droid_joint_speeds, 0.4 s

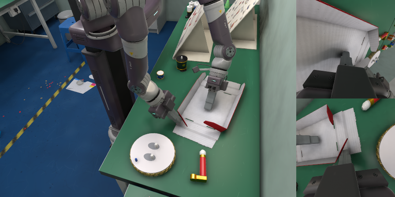R joints 30 41 51 97 -42 -38 17, 398 -278 28, 51 19 -84, -5 -97 -25, 0. L joints -26 82 -1 71 -103 -35 136, 483 -159 15, -1 -62 -79, -2 -79 62, 0. Torso joints 782. Base. Camera 602 -740 661, -40 58 -71, 87 48 -11

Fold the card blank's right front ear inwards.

[-0.50, -0.01, -0.01, -0.07, 0.38, 0.04, 0.15, 1.00, 0.00, 0.00, 0.00, 0.00, 0.00, 0.00, 0.00, 1.00, 0.000, 0.000, 0.000, 0.000]
